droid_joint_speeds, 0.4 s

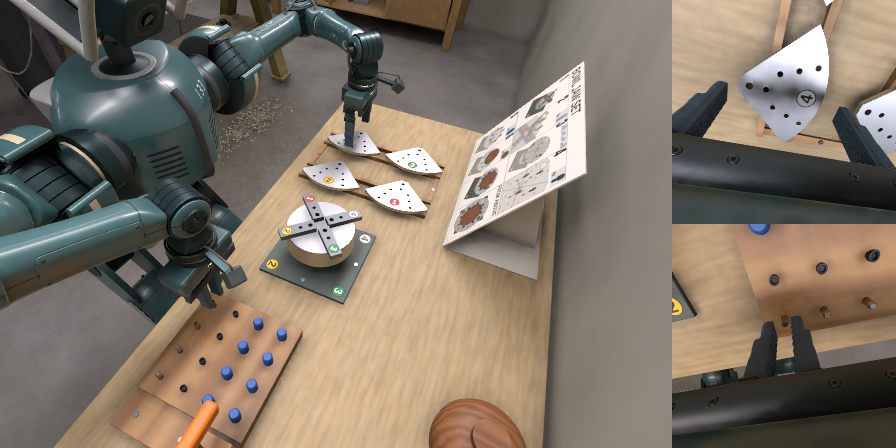R joints 136 55 -126 139 -70 75 -107, 291 -200 59, 0 0 -100, 0 -100 0, 17. L joints 137 86 -127 125 -82 96 -141, 331 366 58, 0 1 -100, 1 -100 -1, 110. Torso joints 255. Base. Camera 592 -429 617, -24 62 -75, 91 41 5

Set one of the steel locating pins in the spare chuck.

[-0.10, 0.03, 0.02, 0.03, -0.10, -0.01, 0.05, 0.85, 0.00, 0.00, 0.00, 0.00, 0.00, 0.00, 0.00, 0.00, 0.001, 0.000, 0.000, 0.000]
